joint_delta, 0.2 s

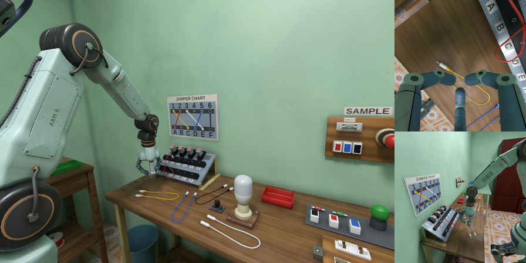R joints -12 11 115 9 37 67, 417 121 82, 10 15 -98, 47 -88 -9, 18, tips 0 -17 132, 14 9 133, -15 9 133. Torso joints 172. Base. Camera -100 -491 418, 82 55 -19, 55 -84 -5

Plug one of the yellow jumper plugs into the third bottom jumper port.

R470514505428509434501t500500500i500500500m500500500 B500500500
